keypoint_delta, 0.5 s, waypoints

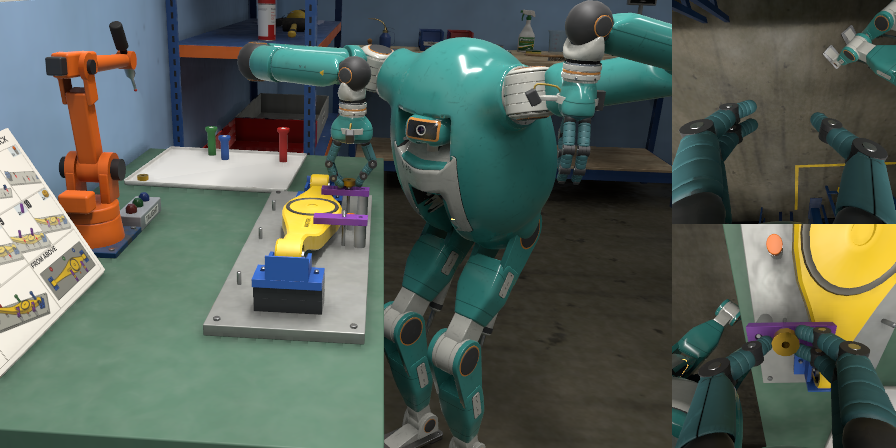R 43 429 1464, 0 100 2, -100 0 3, 23, tips 0 -20 145, 12 20 146, -12 18 146. L 398 296 1118, -1 100 1, 15 -1 99, 59, tips 0 39 145, 12 -38 147, -12 -38 147. Base. Camera 1330, 1 34 94, 100 -3 0

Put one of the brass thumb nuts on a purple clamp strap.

R501501501485499550515500445t500493500i500507500m500509501 L500500499501500505499500496t500501500i500499500m500500500 B500500500
